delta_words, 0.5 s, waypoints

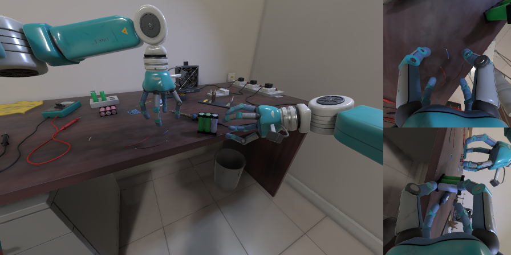R 113 185 345, -87 31 38, 8 -66 74, 54, tips 0 -34 123, 33 0 123, 0 33 123, -33 0 123. L -91 165 369, -1 100 0, 100 1 1, 76, tips 0 45 127, 49 0 126, 0 -44 126, -47 0 126. Camera 991, 0 49 87, 100 0 0

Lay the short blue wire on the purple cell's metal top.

R right 0 open 1t500500500i501500500m500501500r499500500 L right 0 open 51t500527496i545500484m500471497r451500482
